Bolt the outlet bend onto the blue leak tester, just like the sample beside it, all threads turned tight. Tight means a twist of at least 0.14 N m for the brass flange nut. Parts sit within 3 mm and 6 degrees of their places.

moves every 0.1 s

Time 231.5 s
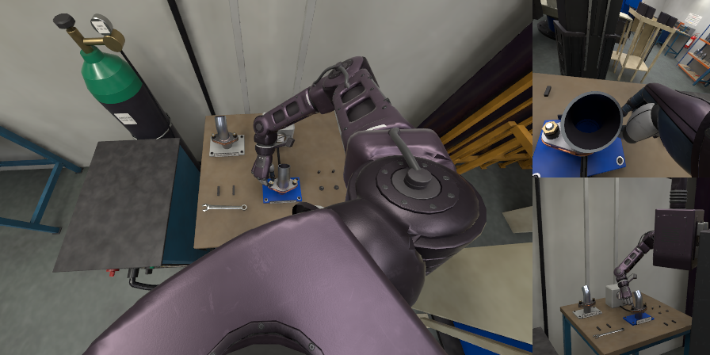C566 R504662321530594483449501414000t511530604i514549605m505537555r492534550l482533545e542574337 E468566

R500499499500517500500t505528487i504475487m500500498
R500500499500517501500t507529486i504474486m500501498r499501498l500501499
R499500499500517501500t507522491i502480491l500501499
R499500499500514500500t508518493i502484493
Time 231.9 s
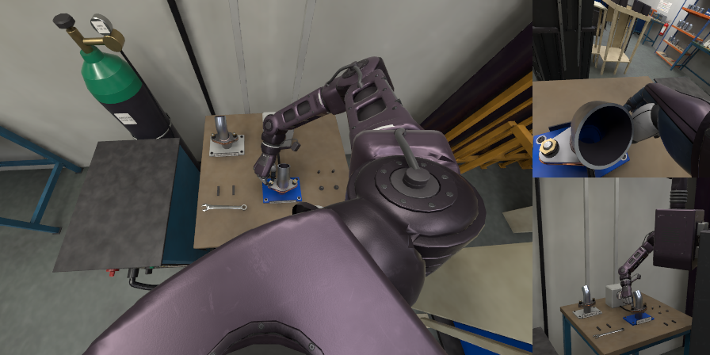C566 R504662321525594476431501428000t509530604i515549605m505538553r491534548l482534543e548573336 E468566

R499500499500508500500t509521491i502482491r500501499l500501499
Rt510524490i502479490
Rt511527488i504476488r500501499
Rt511529485i504474486r500501500
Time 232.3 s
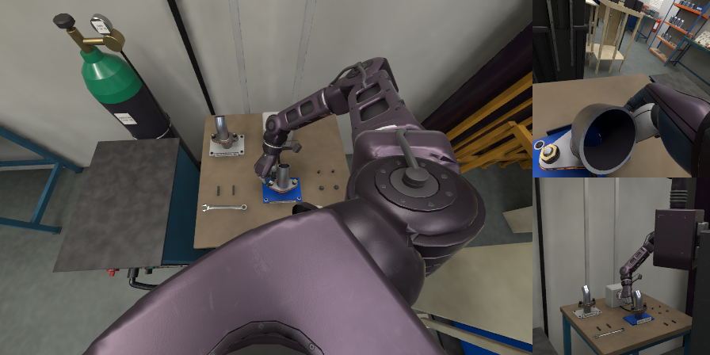C566 R504662321524594476428501431001t508530604i514549605m505538553r492535547l482535543e550573336 E468566

Rt509523491i503480491
Rt503508498i501493498
Rt500499500i500501500r500499500
Rt500497500i499503500
Rt501495500i500505500
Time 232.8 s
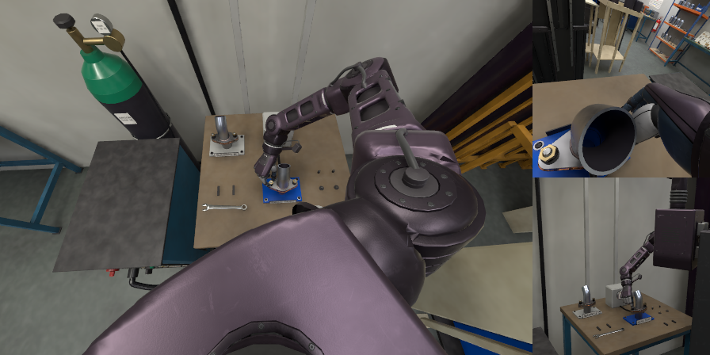C566 R504662321524594476428501431005t508527604i514551605m505538553r492535547l482535543e551573336 E468566

Rt503493500i499507500m500499504r500499503l501498502
Rt505494500i499504500m500500505l500498505
Rt503498500m500500505r500499506l500499504
R500499499m500500505l500500502
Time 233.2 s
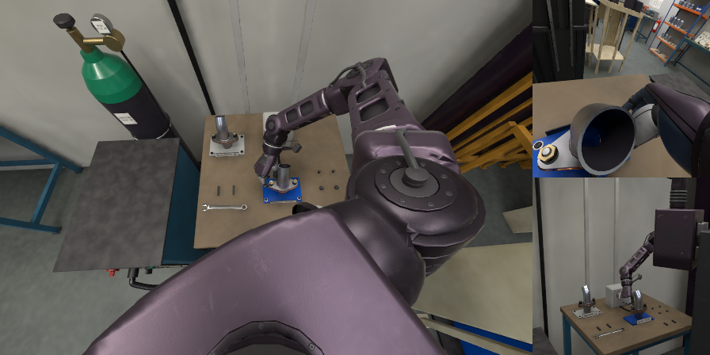C566 R504662321524594475428500431012t512521604i513556605m505537558r492534552l482533547e551573336 E468566

R499496499500499500500m500500502l500500503
R498493499500497500500m500500502r500500502l500500502
R497492499500493500500m500500502
R496492499500490500500t501500500l501500501e489494505
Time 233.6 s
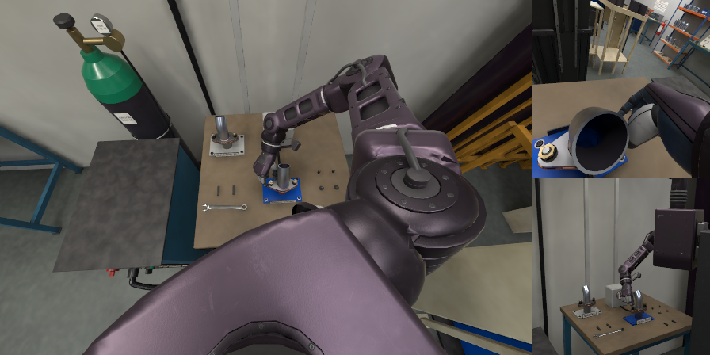C566 R504660321525594477432500427012t512522604i513556605m506537561r492533554l482533549e550572336 E468566

R495492500500486500500r500500501
R494492500500484499500m500500501
R493493499500482499500l500500501
R493493499500482500500
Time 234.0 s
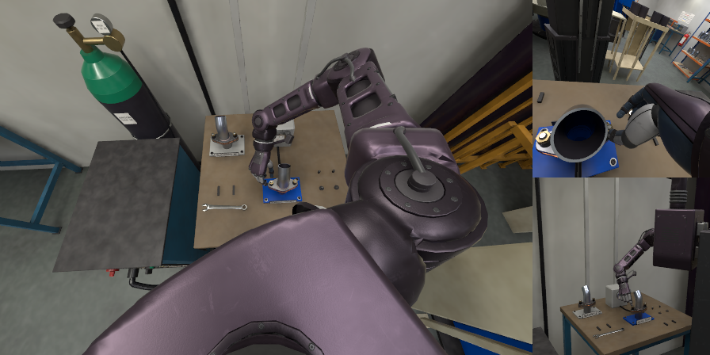C566 R502657322530594483450500413012t513522604i513556605m506537562r492533555l482533550e544571338 E468566

R493493499500481500500
R494493499500482500500
R494493499500484499500
R495494499500486500500
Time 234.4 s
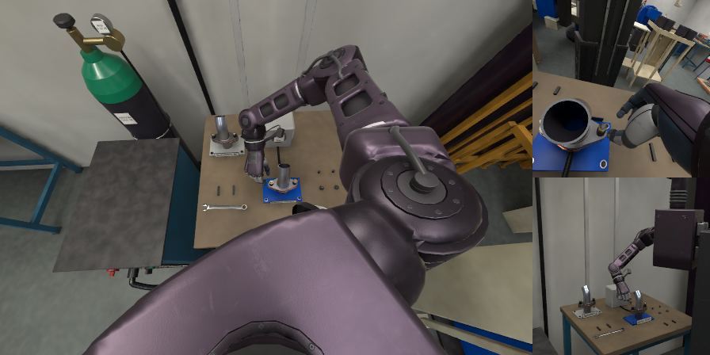C566 R499654322534594490472500404012t513522604i513556605m506537562r492533555l482533550e537570339 E468566

R496495499500488500500e486495502
R497496498500490500500
R497497499500493500500
R498498499500495500500
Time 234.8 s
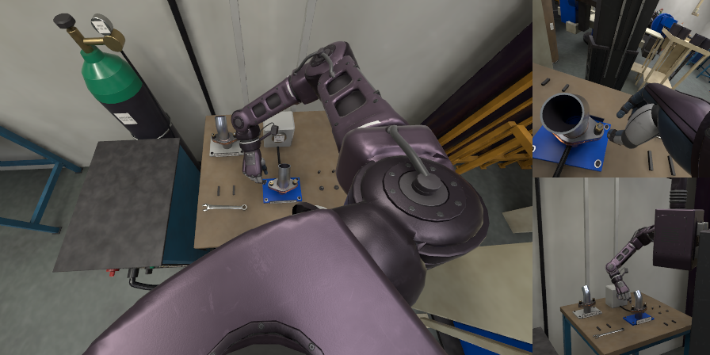C566 R498653322534594494484500401012t513522604i513556605m506537562r492533555l482533550e532569340 E468566

hold
hold
R505503497t500504500i500496500
R510508497t501511497i501489497m500500499r500500499l500500499
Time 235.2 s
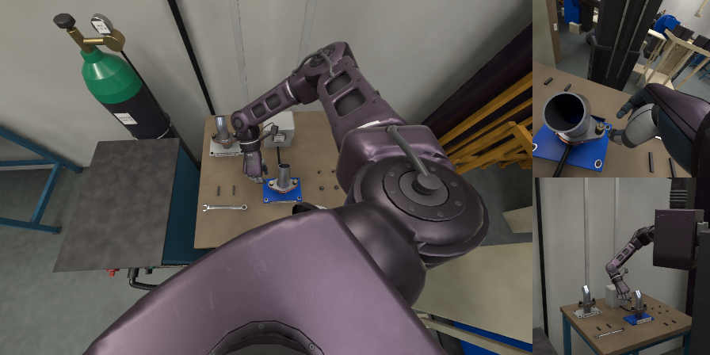C566 R500654322534594495486500401009t513524604i513554605m506537562r492533555l482533550e532569340 E468566

R513511497t500504500i500496500m499500500r500501500l501500500
R512511497t501513496i502487496m500500499r500501499l500500499
R509511497t499497501i499503501m500500501r500500501l500500501
R505511498t501510497i502490496m500500499r500500499l500500499
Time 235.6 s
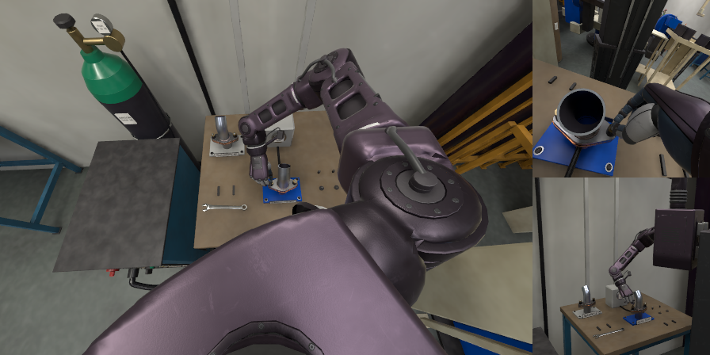C566 R504658321534594495486500401000t513532603i514547604m505537562r492534555l482533550e534571339 E468566

R501509498t499494502i499507502m500500501r500500501l500500501
R500506498
R500503499t499493502
Rt498492502
